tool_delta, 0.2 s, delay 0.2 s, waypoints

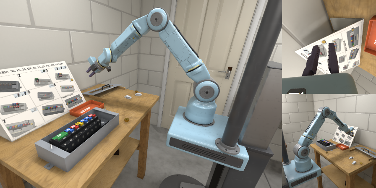R -311 232 870, -70 68 22, 57 72 -39, 22. Camera 1325, 2 37 93, 100 -6 0

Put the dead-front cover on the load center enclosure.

R589492533479510501500
